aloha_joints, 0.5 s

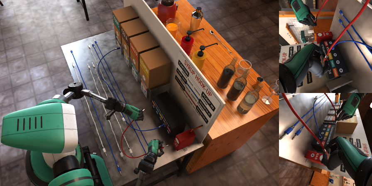R joints 34 47 -18 123 58 -59 -61, 557 -163 948, 76 -7 -64, 10 99 1, 2, tips 18 35 107, 18 60 108, 7 45 63, -10 44 56, -22 42 51. L joints 52 46 -45 128 34 -64 -27, 542 88 953, 74 20 -64, -27 96 0, 2, tips 19 -35 107, 18 -59 108, 7 -45 62, -11 -43 56, -22 -42 51. Torso joints 203. Base. Camera 251 -525 2192, 23 51 -83, 91 -42 0
[0.908, 0.798, -0.781, 2.232, 0.592, -1.115, -0.474, 0.02, 0.019, -0.035, 0.107, 0.018, -0.059, 0.108, 0.007, -0.045, 0.062, -0.011, -0.043, 0.056, -0.022, -0.042, 0.051, 0.585, 0.816, -0.318, 2.141, 1.015, -1.034, -1.061, 0.02, 0.018, 0.035, 0.107, 0.018, 0.060, 0.108, 0.007, 0.045, 0.063, -0.010, 0.044, 0.056, -0.022, 0.042, 0.051, 0.203, 0.000, 0.000, 0.000]

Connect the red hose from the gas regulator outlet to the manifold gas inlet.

[0.917, 0.781, -0.799, 2.195, 0.660, -1.059, -0.544, 0.00, 0.020, -0.052, 0.096, 0.021, -0.044, 0.099, 0.007, -0.046, 0.061, -0.011, -0.043, 0.055, -0.022, -0.042, 0.050, 0.597, 0.818, -0.326, 2.064, 1.163, -1.004, -1.220, 0.00, 0.019, 0.049, 0.098, 0.021, 0.047, 0.100, 0.007, 0.046, 0.061, -0.011, 0.044, 0.055, -0.022, 0.042, 0.050, 0.203, 0.000, 0.000, 0.000]
